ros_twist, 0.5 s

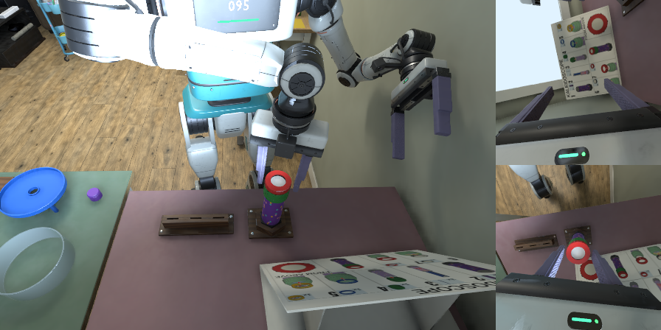R 481 16 941, 0 0 -100, 48 88 0, 69. L 505 307 1020, 84 -38 -39, -38 11 -92, 128. Base. Camera 786 -145 1386, -62 18 -76, 24 97 3

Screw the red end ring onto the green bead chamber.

right_twist: {linear: {x: 0.000, y: 0.000, z: 0.000}, angular: {x: 0.00, y: 0.00, z: -0.07}}
right_gripper: {position: 0.051}
left_twist: {linear: {x: 0.000, y: 0.000, z: 0.000}, angular: {x: 0.00, y: 0.00, z: 0.00}}
left_gripper: {position: 0.128}
cmd_vel: {linear: {x: 0.000, y: 0.000}, angular: {z: 0.000}}
